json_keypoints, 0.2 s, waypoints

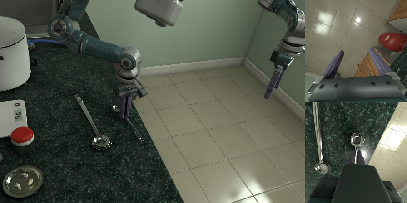R 221 -154 25, 0 0 -100, -20 98 0, 7. L 390 297 189, 6 -1 -100, 52 -85 4, 80. Camera 932 -430 720, -68 37 -63, 37 92 13
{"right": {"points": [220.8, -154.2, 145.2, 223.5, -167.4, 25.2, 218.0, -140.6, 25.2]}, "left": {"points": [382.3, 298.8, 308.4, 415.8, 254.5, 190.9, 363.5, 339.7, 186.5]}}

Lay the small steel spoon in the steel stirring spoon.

{"right": {"points": [221.1, -154.5, 180.1, 223.2, -164.2, 60.1, 218.7, -144.4, 60.1]}, "left": {"points": [382.4, 298.6, 308.4, 415.9, 254.4, 190.9, 363.7, 339.5, 186.5]}}
